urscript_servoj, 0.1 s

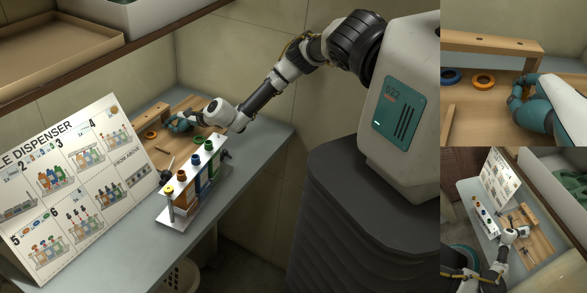R joints -41 56 82 -23 -36 152, 266 -652 3, 47 -10 -88, 10 -98 17, 0, tips 33 78 94, 29 110 121, 5 40 64, -10 38 59, -22 37 55. Torso joints 449. Base. Camera 559 351 808, -32 -70 -63, -91 42 0
servoj([-0.7091, 0.9798, 1.4252, -0.4053, -0.6315, 2.6517])
rq_move(255)
set_thumb([0.033, 0.078, 0.094])
set_index([0.029, 0.110, 0.121])
set_middle([0.005, 0.040, 0.064])
set_ring([-0.010, 0.038, 0.059])
set_little([-0.022, 0.037, 0.055])
set_torso([0.449])
set_base([0.000, 0.000, 0.0000])

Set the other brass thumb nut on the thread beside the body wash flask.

servoj([-0.7432, 0.9974, 1.4408, -0.4212, -0.6234, 2.6830])
set_thumb([0.033, 0.079, 0.094])
set_index([0.028, 0.110, 0.121])
set_middle([0.005, 0.040, 0.065])
set_little([-0.021, 0.038, 0.055])
set_base([0.000, 0.000, -0.0001])
